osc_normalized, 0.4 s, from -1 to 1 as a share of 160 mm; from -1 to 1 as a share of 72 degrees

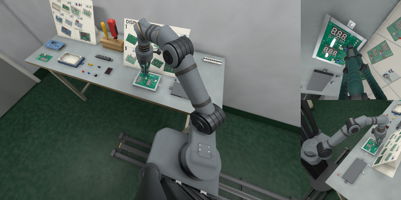R 493 400 39, 0 0 -100, 27 96 0, 14. Base. Camera 1 190 635, 44 15 -88, 33 -94 0

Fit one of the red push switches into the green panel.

[0.006, -0.008, 0.003, 0.000, -0.002, -0.004, 0.83, 0.000, 0.000, 0.000]
